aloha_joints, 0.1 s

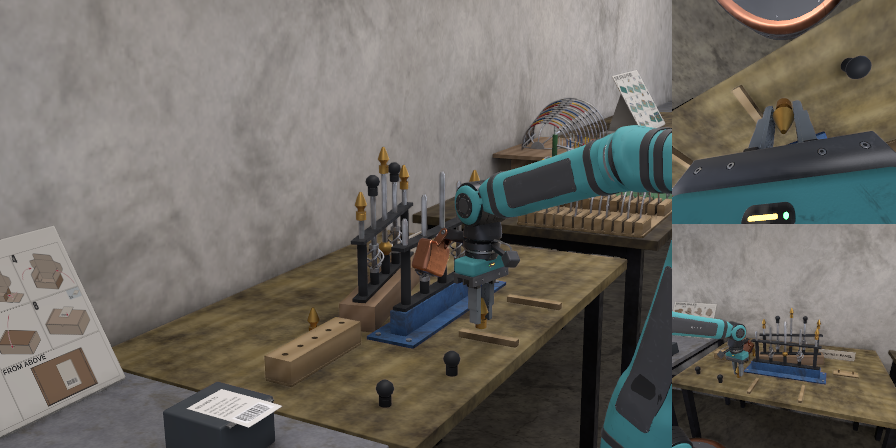R joints 17 -22 132 0 70 -13, 397 -104 841, 0 0 -100, 7 100 0, 25. Base. Camera -493 1232 1410, 67 -70 -23, -73 -68 -3
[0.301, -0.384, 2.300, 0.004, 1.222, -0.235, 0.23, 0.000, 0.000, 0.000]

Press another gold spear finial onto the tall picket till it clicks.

[0.316, -0.380, 2.176, 0.003, 1.342, -0.285, 0.00, 0.000, 0.000, 0.000]
